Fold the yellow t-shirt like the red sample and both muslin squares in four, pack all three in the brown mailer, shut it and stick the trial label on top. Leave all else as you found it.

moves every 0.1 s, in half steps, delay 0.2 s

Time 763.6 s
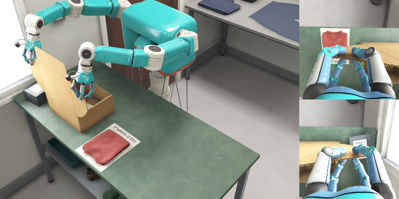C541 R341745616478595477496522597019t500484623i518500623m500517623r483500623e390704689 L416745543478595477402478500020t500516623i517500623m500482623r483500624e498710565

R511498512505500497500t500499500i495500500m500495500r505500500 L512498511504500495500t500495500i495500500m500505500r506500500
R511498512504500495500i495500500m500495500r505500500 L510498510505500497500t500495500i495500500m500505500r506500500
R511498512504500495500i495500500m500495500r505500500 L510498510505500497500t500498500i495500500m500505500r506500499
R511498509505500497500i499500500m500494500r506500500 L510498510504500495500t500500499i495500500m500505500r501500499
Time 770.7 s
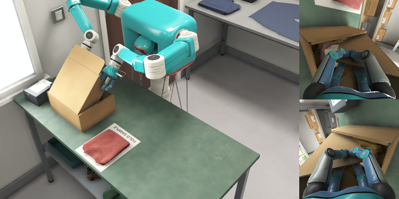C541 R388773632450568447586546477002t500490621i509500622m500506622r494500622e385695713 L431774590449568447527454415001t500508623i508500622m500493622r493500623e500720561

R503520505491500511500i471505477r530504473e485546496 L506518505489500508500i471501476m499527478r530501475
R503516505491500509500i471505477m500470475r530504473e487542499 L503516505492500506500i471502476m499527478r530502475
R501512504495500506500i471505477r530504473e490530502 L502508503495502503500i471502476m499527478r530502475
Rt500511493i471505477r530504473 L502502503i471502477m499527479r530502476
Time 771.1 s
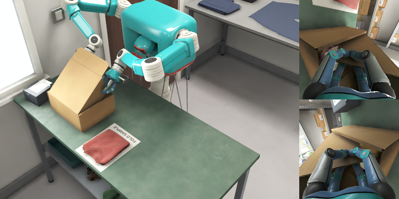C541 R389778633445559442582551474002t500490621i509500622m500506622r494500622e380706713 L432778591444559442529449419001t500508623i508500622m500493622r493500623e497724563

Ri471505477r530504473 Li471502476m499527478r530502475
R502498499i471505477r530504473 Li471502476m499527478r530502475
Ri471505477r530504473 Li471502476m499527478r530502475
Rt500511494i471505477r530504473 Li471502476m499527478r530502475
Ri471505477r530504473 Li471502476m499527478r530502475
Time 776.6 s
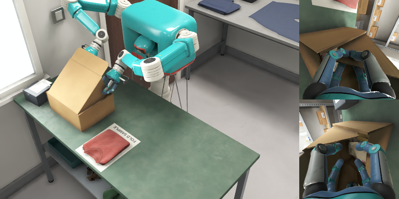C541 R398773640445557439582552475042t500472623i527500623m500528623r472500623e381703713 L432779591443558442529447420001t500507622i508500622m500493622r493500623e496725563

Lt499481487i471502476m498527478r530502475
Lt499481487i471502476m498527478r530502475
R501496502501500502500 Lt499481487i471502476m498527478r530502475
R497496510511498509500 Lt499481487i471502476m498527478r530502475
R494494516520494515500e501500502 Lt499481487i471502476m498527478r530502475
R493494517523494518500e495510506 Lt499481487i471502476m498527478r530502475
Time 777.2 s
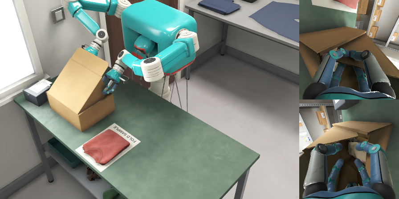C541 R397773640445558440582552475042t500472623i527500623m500528623r472500623e381702713 L432779591444558441529447420001t500507622i508500622m500493622r493500623e496725563

R489494520523494518500e498508504 Lt499481487i471502476m498527478r530502475
R491494519524494520500e502496496 Lt499481487i471502476m498527478r530502475
R494494516522494517500e505488494 Lt499481487i471502476m498527478r530502475
R497496510512498511500 Lt499481487i471502476m498527478r530502475
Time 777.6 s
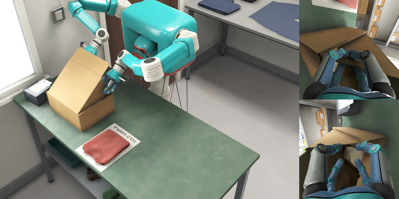C541 R395772644440560447575565488042t500472623i527500623m500528623r472500623e381703714 L432779591444558441528447420001t500507622i508500622m500493622r493500623e496725563

Lt499481487i471502476m498527478r530502475
R501498502500500500500 Lt499481487i471502476m498527479r530502475
R501498502 Lt499481487i471502476m498527479r530502475
Lt499481487i471502476m498527479r530502475
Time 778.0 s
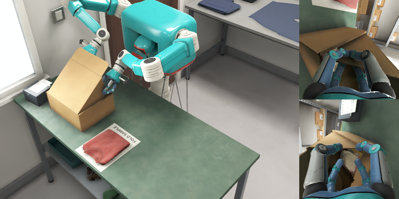C541 R394771646436559451569572497042t500472623i527500623m500528623r472500623e382701712 L432779591444558442529447420001t500507622i508500622m500493622r493500623e496725563

R500498503503500500500 Lt499481487i471502476m498527479r530502475
R493496507513496508500 Lt499481487i471502476m498527479r530502475
R488494514525490514500 Lt499481487i471502476m498527479r530502475
R486492515530488518500e513472494 Lt499481487i471502476m498527479r530502475
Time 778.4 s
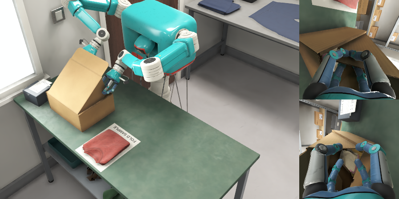C541 R394772646436560451570572498042t500472623i527500623m500528623r472500623e382701713 L432779591444558442529447420001t500507622i508500622m500493622r493500623e496725563

R486492515530490518500 Lt499481487i471502476m498527479r530502475
R487494516530490518500 Lt499481487i471502476m498527479r530502475
R489496515529490516500 Lt499481487i471502476m498527479r531502475
R492496510 Lt499481487i471502476m498527479r531502475
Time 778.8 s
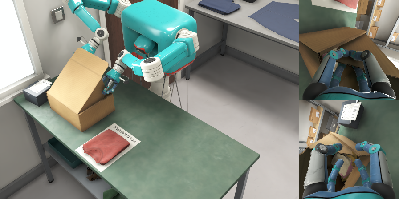C541 R391771649432561459560578518042t500472623i527500623m500528623r472500623e384696712 L432779591443558442529447420001t500507622i508500622m500493622r493500623e496725563

Lt499481487i471502476m498527479r531502475
R501496502500500500500 Lt499481487i471502476m498527479r531502475
Lt499481487i471502476m498527479r531502475
Re507490495 Lt499481487i471502476m498527479r531502475
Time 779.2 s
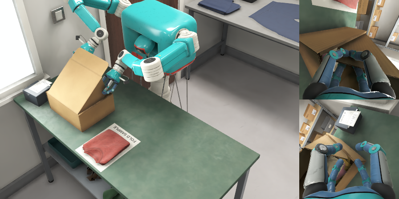C541 R389770651430561464553579530042t500472623i527500623m500528623r472500623e385694711 L432779591444558441529447420001t500507622i508500622m500493622r493500623e496725563

Re522470482 Lt499481487i471502476m498527479r531502475
R503498500e537454469 Lt499481487i471502476m498527479r531502475
Re545446466 Lt499481487i471502476m498527479r531502475
Re549446465 Lt499481487i471502476m498527479r531502475
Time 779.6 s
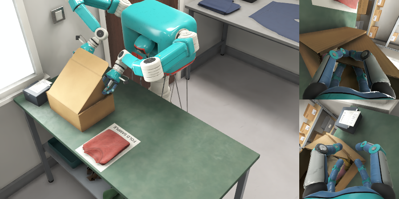C541 R389770651430561463553579531042t500472623i527500623m500528623r472500623e387691710 L432779591444558441529447420001t500507622i508500622m500493622r493500623e496725563

Re553450465 Lt499481487i471502476m498527479r531502475
Re558454461 Lt499481487i471502476m498527479r531502475
Re552462466 Lt499481487i471502476m498527479r531502475
Lt499481487i471502476m498527479r531502475
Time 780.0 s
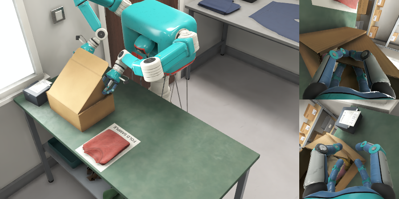C541 R389770651430561463553579530042t500472623i527500623m500528623r472500623e398679702 L432779591444558441529447420001t500507622i508500622m500493622r493500623e496725563

Lt499481487i471502476m498527479r531502475
Lt499481487i471502476m498527479r531502475
Lt499481487i471502476m498527479r531502475
Lt499481487i471502476m498527479r531502475
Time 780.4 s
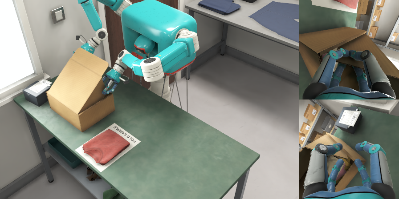C541 R389770651430561463553579530042t500472623i527500623m500528623r472500623e404674698 L432779591443558441529447420001t500507622i508500622m500493622r493500623e496725563

R494496502506498501500t500505500i496500500m500495500r505500500 Lt499481487i471502476m498527479r531502475
R482490503514494500500e488498528 Lt499481487i471502476m498527479r531502475
R473486504522490499500t500505500i496500500m500495500r505500500e480498544 Lt499481487i471502476m498527479r531502475
R467484506524488500500t500505500i496500500m500494500r505500500e481498545 Lt499481487i471502475m498527478r531502474
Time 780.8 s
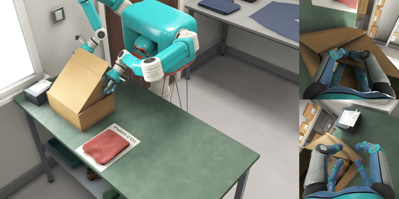C541 R388770651430562465552578534038t500474623i526500623m500526623r474500623e404674699 L432779591443558442529447420001t500507622i508500622m500493622r493500623e496725563

R467484506526486502500t500505500i496500500m500495500r505500500e484498540 Lt499481487i471502475m498527478r531503474
R467484506526486502500t500505500i496500500m500494500r505500500e485500538 Lt499481487i471502476m498527479r531503475
R467484506526488502500t500505500i495500500m500494500r505500500e486504532 Lt499481488i471503476m498527479r531503475
R469486505524490500500t500505500i495500500m500494500r505500500e486506529 Lt499481488i471503476m498527479r531503475
